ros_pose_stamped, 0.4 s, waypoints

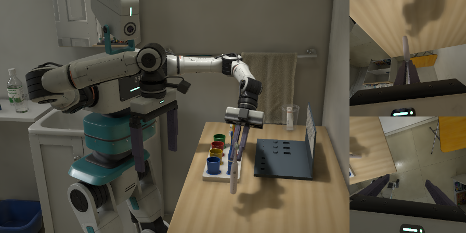R 498 -353 344, 0 0 -100, 0 -100 0, 128. L 533 22 195, 12 -66 -74, 97 25 -7, 10. Base. Camera 1112 -1115 816, -55 76 -35, 82 58 -4
right_pose: {position: {x: 0.4977, y: -0.3527, z: 0.3444}, orientation: {x: 1.000, y: 0.000, z: 0.000, w: 0.000}}
right_gripper: {position: 0.1280}
left_pose: {position: {x: 0.5334, y: 0.0219, z: 0.1946}, orientation: {x: 0.560, y: 0.745, z: -0.245, w: 0.267}}
left_gripper: {position: 0.0098}
base: {forward: 0.0000, left: 0.0000, turn_left: 0.000}

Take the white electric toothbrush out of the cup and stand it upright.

right_pose: {position: {x: 0.4975, y: -0.3526, z: 0.3445}, orientation: {x: 1.000, y: 0.000, z: 0.000, w: 0.000}}
left_pose: {position: {x: 0.5378, y: -0.0009, z: 0.1548}, orientation: {x: 0.588, y: 0.713, z: -0.240, w: 0.297}}
left_gripper: {position: 0.0000}
